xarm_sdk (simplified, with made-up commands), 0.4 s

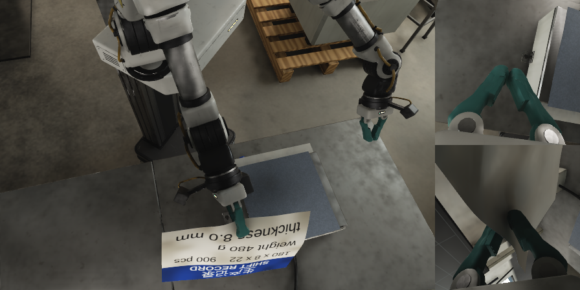R 462 -429 333, 70 -50 -50, -41 29 -86, 2. L 650 -12 224, 44 -43 -79, -70 -72 0, 0. Camera 445 -539 889, -18 39 -90, 86 51 5
right.set_servo_cartesian([461.6, -428.6, 333.1, -120.2, -0.2, -125.4])
right.set_gripper_position(18)
left.set_servo_cartesian([650.0, -11.6, 223.6, -179.8, -37.9, -44.3])
left.set_gripper_position(0)

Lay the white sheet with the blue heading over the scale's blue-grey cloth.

right.set_servo_cartesian([538.5, -358.0, 334.5, -119.9, -0.1, -116.7])
right.set_gripper_position(0)
left.set_servo_cartesian([650.0, -11.9, 223.7, -179.8, -37.9, -44.3])
